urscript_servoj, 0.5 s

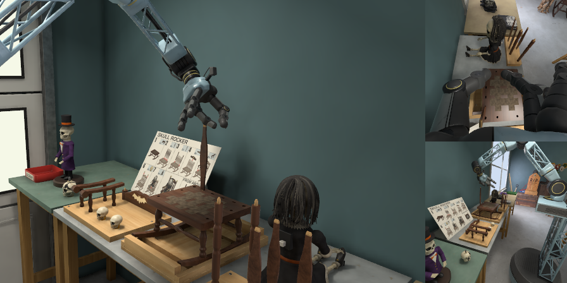R joints -6 41 13 87 122 -78 34, 801 -19 393, 5 -75 -66, -99 -12 6, 20, tips 0 -23 175, 30 120 161, 0 21 178, -30 120 161. Torso joints 586. Camera 108 -1022 589, 55 81 -21, 83 -55 4
servoj([-0.1039, 0.7158, 0.2274, 1.5135, 2.1337, -1.3683, 0.6019])
rq_move(221)
set_thumb([0.000, -0.023, 0.175])
set_index([0.030, 0.120, 0.161])
set_middle([0.000, 0.021, 0.178])
set_ring([-0.030, 0.120, 0.161])
set_torso([0.586])

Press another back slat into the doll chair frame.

servoj([0.0467, 0.6504, 0.1944, 1.6550, 2.0762, -1.1902, 0.5639])
rq_move(220)
set_index([0.030, 0.124, 0.157])
set_ring([-0.030, 0.124, 0.157])
